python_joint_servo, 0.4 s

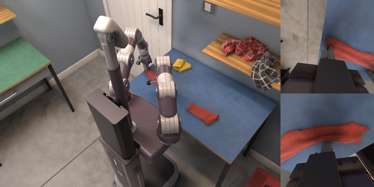R joints -47 46 23 81 1 30 80, 357 135 773, -1 0 -100, -56 -83 0, 0. L joints 28 58 -3 93 6 33 -31, 464 391 787, 0 -6 -100, 3 -100 6, 4. Torso joints 655. Base. Camera -427 -601 2066, 41 51 -76, 71 -70 -9
right.servo_j([-0.822, 0.797, 0.407, 1.420, 0.018, 0.520, 1.396])
right.gripper.move(0.000)
left.servo_j([0.487, 1.020, -0.052, 1.622, 0.097, 0.577, -0.536])
left.gripper.move(0.004)
torso.move(0.655)
base.move(0.000, 0.000, 0.000)

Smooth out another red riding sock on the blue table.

right.servo_j([-0.798, 0.808, 0.403, 1.408, 0.009, 0.526, 1.381])
left.servo_j([0.485, 1.022, -0.053, 1.620, 0.088, 0.574, -0.526])
left.gripper.move(0.002)
